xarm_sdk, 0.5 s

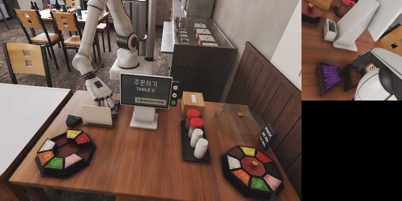R 474 -59 36, 0 -1 -100, 59 81 -1, 130, tips 21 -9 177, 34 143 178, 9 143 178, -14 58 93, -30 56 84. Base. Camera 1275 241 719, -80 -4 -60, -8 100 5
arm.set_servo_cartesian([473.8, -59.3, 35.7, -179.6, 0.2, 143.9])
arm.set_gripper_position(813)
arm.move_thumb(21.3, -9.1, 176.6)
arm.move_index(34.0, 142.5, 178.0)
arm.move_middle(9.3, 142.6, 177.9)
arm.move_ring(-14.3, 57.6, 93.3)
arm.move_little(-30.3, 55.7, 84.5)
base.move(0.0, 0.0, 0.0)

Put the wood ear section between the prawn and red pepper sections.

arm.set_servo_cartesian([463.3, -102.5, 35.7, -179.5, 0.2, 143.8])
arm.move_index(34.1, 142.4, 178.1)
arm.move_ring(-14.3, 57.6, 93.4)
arm.move_little(-30.5, 55.8, 84.3)
